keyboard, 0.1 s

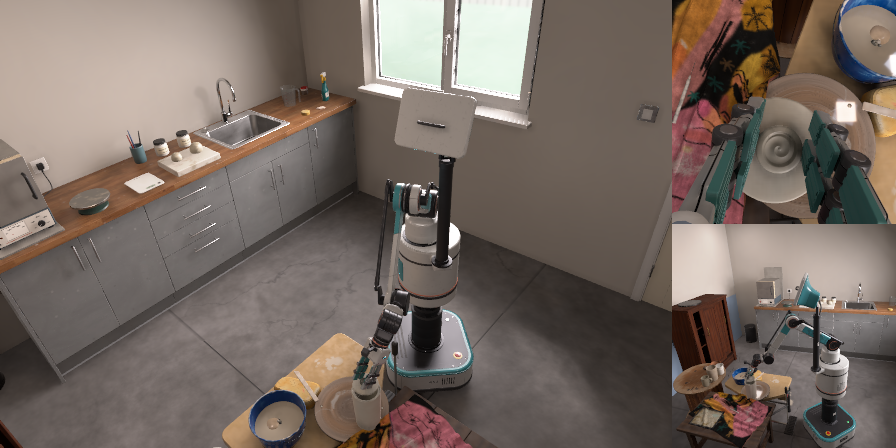R -27 1466 1127, -43 86 -28, -55 -1 83, 40. Camera 1722, -5 56 83, 100 9 0

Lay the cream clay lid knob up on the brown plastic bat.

> a8 r5 w8 x6
